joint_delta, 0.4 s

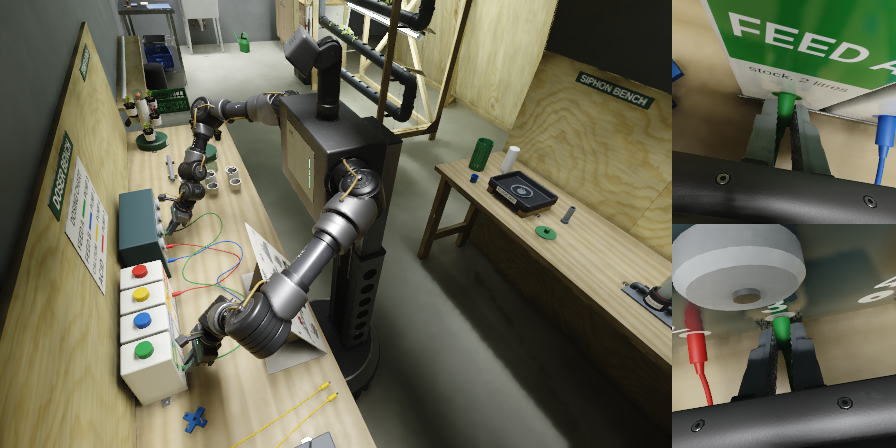R joints 71 52 -122 96 -10 -36 -64, 555 -388 60, 58 -1 -81, -1 -100 0, 13. L joints 73 31 -123 96 -24 -48 -43, 570 227 59, 59 -1 -81, -2 -100 0, 13. Torso joints 858. Base. Camera 450 837 1071, -36 -66 -66, -90 43 6

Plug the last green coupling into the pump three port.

R498489507474512510496487 L499499499495506500496487 B500500499
